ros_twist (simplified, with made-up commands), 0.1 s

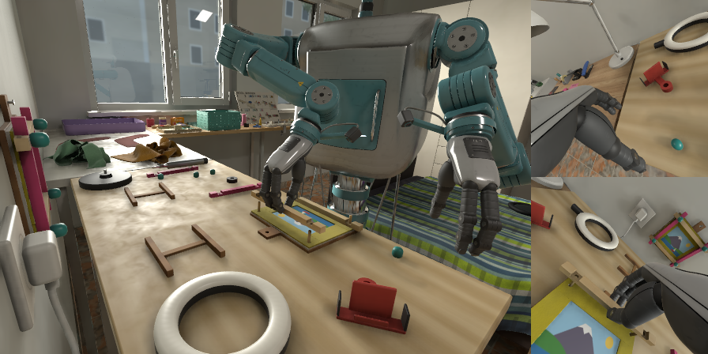R 492 27 59, -1 -1 -100, 96 -29 -1, 10, tips 15 34 124, 23 59 125, 7 59 125. L 449 305 88, 0 -6 -100, -88 -48 3, 90, tips 15 6 125, 24 -100 125, 6 -99 125. Base. Camera 927 299 275, -77 -56 -30, -60 80 4

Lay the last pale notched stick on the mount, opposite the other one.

right_twist: {linear: {x: 0.007, y: -0.008, z: -0.021}, angular: {x: 0.00, y: 0.00, z: -0.04}}
right_gripper: {position: 0.000}
right_thumb: {thumb_x: 0.000, thumb_y: 0.000, thumb_z: 0.000}
right_index: {index_x: 0.000, index_y: 0.000, index_z: 0.000}
right_middle: {middle_x: 0.000, middle_y: 0.000, middle_z: 0.000}
left_twist: {linear: {x: 0.000, y: 0.000, z: 0.000}, angular: {x: 0.00, y: 0.00, z: 0.00}}
left_gripper: {position: 0.090}
left_thumb: {thumb_x: 0.000, thumb_y: 0.000, thumb_z: 0.000}
left_index: {index_x: 0.000, index_y: 0.000, index_z: 0.000}
left_middle: {middle_x: 0.000, middle_y: 0.000, middle_z: 0.000}
cmd_vel: {linear: {x: 0.000, y: 0.000}, angular: {z: 0.00}}
